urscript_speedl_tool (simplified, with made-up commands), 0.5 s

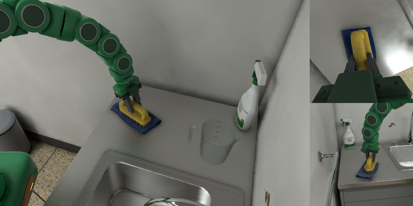R -80 726 706, 22 97 -11, -69 8 -72, 30. Camera 802, 0 71 71, 100 0 0

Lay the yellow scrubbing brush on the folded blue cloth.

speedl(in_tool([0.000, 0.000, 0.000, 0.01, 0.01, -0.01]), a=5)
rq_move(120)
